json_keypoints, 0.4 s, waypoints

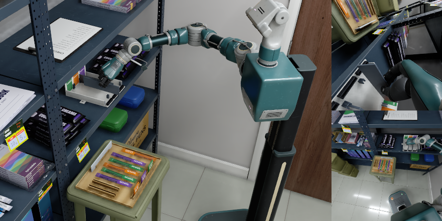R 661 -372 413, 49 -30 -82, 52 86 0, 1, tips 15 39 124, 24 54 125, 7 55 125, -10 41 59, -22 41 54. Base. Camera 695 1293 1536, -16 -78 -61, -99 16 5
{"arm": {"points": [602.1, -336.2, 511.1, 655.5, -380.5, 412.7, 666.1, -362.9, 412.6], "thumb": [15.1, 38.7, 124.3], "index": [24.0, 54.0, 125.5], "middle": [6.6, 54.6, 125.0], "ring": [-9.9, 41.2, 59.3], "little": [-21.7, 41.0, 53.5]}, "base": [0.0, 0.0, 0.000]}

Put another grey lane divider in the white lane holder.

{"arm": {"points": [644.6, -366.1, 510.2, 698.7, -410.6, 412.3, 709.0, -393.5, 412.2], "thumb": [16.0, 45.2, 122.9], "index": [23.3, 51.9, 124.4], "middle": [6.3, 51.6, 123.9], "ring": [-10.0, 40.8, 59.3], "little": [-21.2, 40.6, 53.9]}, "base": [0.0, 0.1, 0.000]}
